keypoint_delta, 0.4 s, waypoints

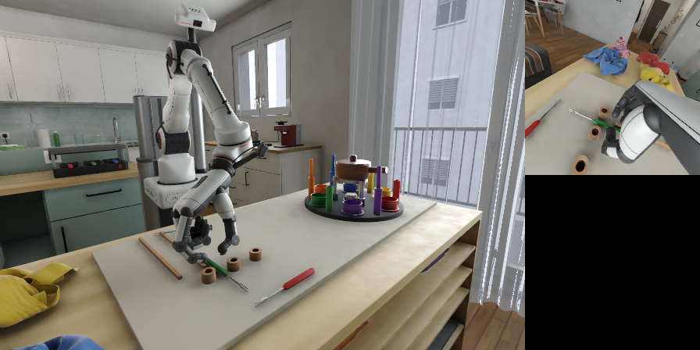R -111 281 509, 19 96 -22, -75 0 -66, 13, tips 24 42 154, 24 91 157, 9 61 105, -14 57 94, -30 56 84. Base. Camera 315, -1 20 98, 100 3 0

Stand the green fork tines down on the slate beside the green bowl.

R502504498497500497504500503t500502500i500497500m500501500r500500500l500500500 B500500500
